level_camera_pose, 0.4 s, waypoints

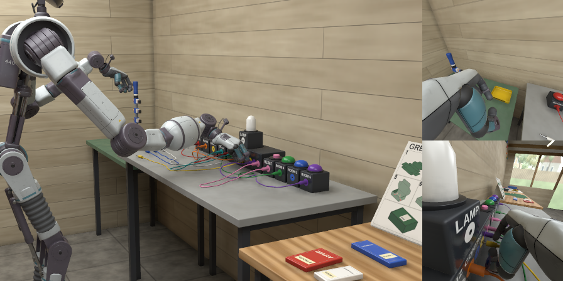R 145 518 2338, 48 87 3, 41 -20 -89, 10, tips 25 37 133, 26 80 135, 9 55 87. L -465 251 2965, 43 88 -18, -38 0 -92, 10, tips 24 -37 133, 26 -80 135, 9 -54 93. Base. Camera 553, 0 17 98, 100 1 0
R536629834548587503541480411010t500500500i500500500m500500500 L384563991543588482462500408010t500500500i500500500m500500500 B500500500

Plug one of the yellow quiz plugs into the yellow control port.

R533630831548587503541480411010t500499500m500500505 L384563991543588482462500407010t500501500i500499500m499499500
